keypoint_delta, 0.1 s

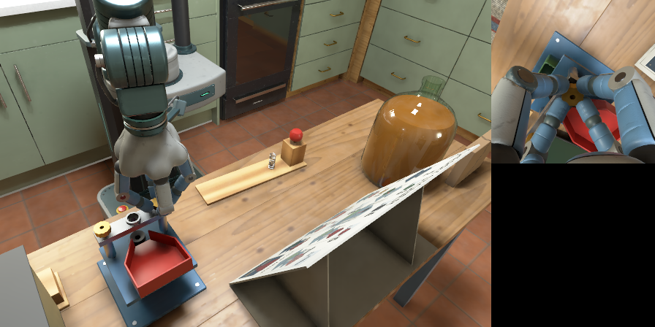R -127 450 403, 0 100 0, 44 0 -90, 19, tips 0 -19 156, 19 0 156, 0 19 156, -19 0 156. Base. Camera 1354, 3 66 75, 100 -5 0

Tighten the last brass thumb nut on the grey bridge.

R499500500519499490483499512t500517491i476500486m500474485r526500484 B500500500
